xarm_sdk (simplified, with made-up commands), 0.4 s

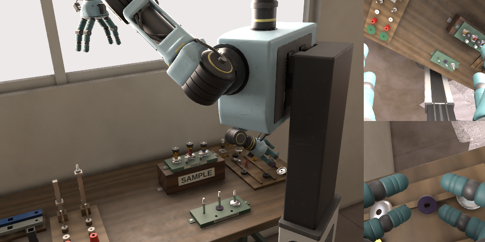R 168 -419 72, -47 -69 -54, -73 65 -20, 27, tips 19 -21 109, 19 22 109, -19 22 109, -19 -21 109. L 559 115 606, 0 0 -100, 0 -100 0, 112, tips 19 66 131, 19 -66 131, -19 -66 131, -19 66 131. Base. Camera -323 847 777, 57 -73 -37, -80 -59 -5
right.set_servo_cartesian([168.1, -418.7, 72.2, -160.2, -54.7, -148.2])
right.set_gripper_position(204)
right.move_thumb(18.6, -21.2, 109.0)
right.move_index(18.6, 21.8, 108.9)
right.move_middle(-18.6, 21.7, 109.3)
right.move_ring(-18.6, -21.5, 109.1)
left.set_servo_cartesian([559.0, 115.0, 606.3, -179.9, 0.1, 0.0])
left.set_gripper_position(850)
left.move_thumb(18.6, 66.1, 131.0)
left.move_index(18.6, -66.1, 131.0)
left.move_middle(-18.6, -66.1, 131.0)
left.move_ring(-18.6, 66.1, 131.0)
base.move(0.0, 0.0, 0.0)

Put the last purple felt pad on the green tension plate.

right.set_servo_cartesian([160.5, -431.3, 37.4, -162.0, -54.0, -148.9])
right.set_gripper_position(203)
right.move_thumb(18.6, -21.4, 109.0)
right.move_middle(-18.6, 21.5, 109.6)
right.move_ring(-18.6, -22.2, 108.8)
left.set_servo_cartesian([559.2, 114.8, 606.2, -179.9, 0.1, 0.0])
base.move(-0.2, 0.2, 0.0)
